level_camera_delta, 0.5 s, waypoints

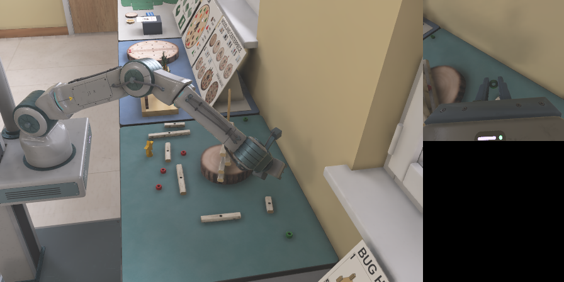R 212 802 945, 44 71 55, 78 0 -63, 19. Camera 910, 1 59 81, 100 -2 0

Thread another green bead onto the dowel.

R444399546500473501490
